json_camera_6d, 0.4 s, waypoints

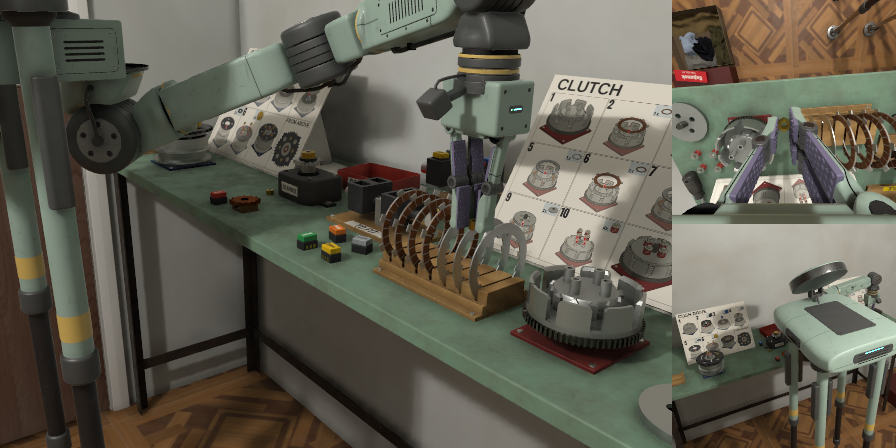R 157 -12 712, -1 95 32, -53 -27 80, 13. Base. Camera 356, 1 -95 -31
{"arm": {"position": [0.157, -0.012, 0.712], "rotation": [-0.849, 0.161, -0.503, -0.528, -0.271, 0.805], "gripper": 0.013}, "base": [0.000, 0.000, 0.000]}

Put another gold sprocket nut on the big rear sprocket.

{"arm": {"position": [0.096, -0.062, 0.790], "rotation": [-0.350, 0.292, -0.890, -0.937, -0.114, 0.331], "gripper": 0.000}, "base": [0.000, 0.000, 0.000]}
